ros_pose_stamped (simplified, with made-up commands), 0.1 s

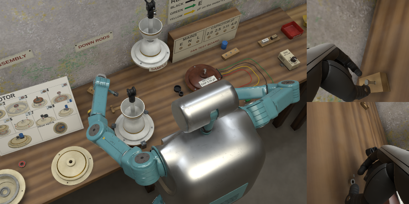R 383 -269 864, 16 -20 -97, 78 63 0, 13, tips 17 27 107, 17 67 108, 6 43 74. L 685 199 922, 17 29 -94, -87 50 0, 14, tips 15 -27 124, 15 -67 125, 6 -43 74. Base. Camera -373 444 2452, 47 -26 -84, -46 -89 1
right_pose: {position: {x: 0.3829, y: -0.2689, z: 0.8637}, orientation: {x: 0.429, y: 0.894, z: -0.057, w: 0.118}}
right_gripper: {position: 0.0126}
right_thumb: {thumb_x: 0.0169, thumb_y: 0.0273, thumb_z: 0.1067}
right_index: {index_x: 0.0174, index_y: 0.0666, index_z: 0.1079}
right_middle: {middle_x: 0.0064, middle_y: 0.0433, middle_z: 0.0743}
left_pose: {position: {x: 0.6851, y: 0.1993, z: 0.9218}, orientation: {x: -0.492, y: 0.853, z: 0.087, w: 0.148}}
left_gripper: {position: 0.0136}
left_thumb: {thumb_x: 0.0149, thumb_y: -0.0266, thumb_z: 0.1242}
left_index: {index_x: 0.0151, index_y: -0.0669, index_z: 0.1253}
left_middle: {middle_x: 0.0064, middle_y: -0.0435, middle_z: 0.0740}
base: {forward: 0.0000, left: 0.0000, turn_left: 0.000}

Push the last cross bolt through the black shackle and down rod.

right_thumb: {thumb_x: 0.0169, thumb_y: 0.0272, thumb_z: 0.1067}
right_index: {index_x: 0.0168, index_y: 0.0665, index_z: 0.1081}
right_middle: {middle_x: 0.0064, middle_y: 0.0433, middle_z: 0.0744}
left_pose: {position: {x: 0.6881, y: 0.2024, z: 0.9108}, orientation: {x: -0.492, y: 0.853, z: 0.087, w: 0.148}}
left_gripper: {position: 0.0137}
left_thumb: {thumb_x: 0.0153, thumb_y: -0.0272, thumb_z: 0.1240}
left_index: {index_x: 0.0148, index_y: -0.0673, index_z: 0.1254}
left_middle: {middle_x: 0.0056, middle_y: -0.0434, middle_z: 0.0738}
base: {forward: 0.0000, left: 0.0001, turn_left: 0.000}
